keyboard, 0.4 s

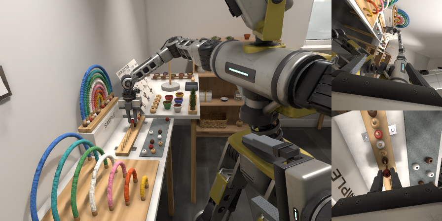R -200 514 1020, 0 100 0, 99 0 -12, 21. L 141 258 295, -27 25 93, -15 -96 22, 110. Base. Camera 587, -2 42 91, 100 5 0

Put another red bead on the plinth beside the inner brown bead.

R> f31 z10
